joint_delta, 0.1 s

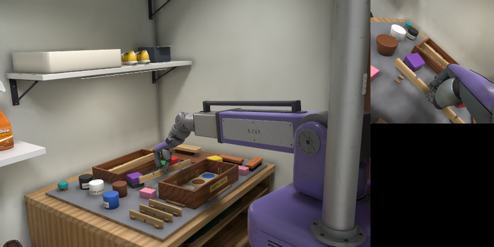R joints 7 83 112 16 -49 -26, 740 -31 65, 0 0 -100, 97 22 0, 1, tips 15 40 122, 23 57 122, 6 55 124, -8 28 67, -16 31 58. Torso joints 694. Base. Camera -289 726 535, 74 -63 -22, -66 -75 -3

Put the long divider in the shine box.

R494541483486463522499t502518492i499496499m499487493r500500497l500500499
